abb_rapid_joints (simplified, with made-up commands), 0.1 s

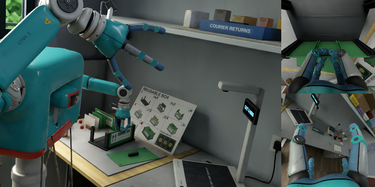R joints 45 87 12 121 102 -72 113, 409 -305 624, 75 51 -43, 54 -84 -4, 126, tips 0 -73 123, 72 0 123, 0 72 123, -72 0 123. L joints -25 61 14 110 -116 85 108, 243 558 95, 4 -3 -100, -25 97 -4, 4, tips 0 8 123, 8 0 123, 0 -10 123, -10 0 123. Torso joints 480. Base. Camera 486 -1010 730, -10 96 -26, 98 14 12
T_ROB_R: MoveAbsJ [45.3,86.9,11.8,120.8,101.6,-72.0,113.4], v10, fine, tool0;
T_ROB_R: g_MoveTo 126.1;
T_ROB_R: Set_thumb [0.0,-72.6,123.2];
T_ROB_R: Set_index [72.4,0.0,123.3];
T_ROB_R: Set_middle [0.0,72.4,123.3];
T_ROB_R: Set_ring [-72.4,0.0,123.3];
T_ROB_L: MoveAbsJ [-24.6,61.4,14.0,109.9,-115.6,84.9,108.3], v10, fine, tool0;
T_ROB_L: g_MoveTo 3.9;
T_ROB_L: Set_thumb [0.0,7.5,123.3];
T_ROB_L: Set_index [7.9,0.0,122.9];
T_ROB_L: Set_middle [0.0,-9.7,122.7];
T_ROB_L: Set_ring [-9.5,0.0,123.2];
Set_torso [480.3];
Set_base [0.0,0.0,0.0];

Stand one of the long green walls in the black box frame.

T_ROB_R: MoveAbsJ [45.2,86.9,11.8,120.8,101.6,-72.0,113.4], v10, fine, tool0;
T_ROB_L: MoveAbsJ [-24.9,61.6,14.4,110.3,-115.4,85.1,108.4], v20, fine, tool0;
T_ROB_L: g_MoveTo 8.3;
T_ROB_L: Set_thumb [0.0,10.5,123.3];
T_ROB_L: Set_index [10.9,0.0,122.9];
T_ROB_L: Set_middle [0.0,-12.7,122.7];
T_ROB_L: Set_ring [-12.5,0.0,123.2];
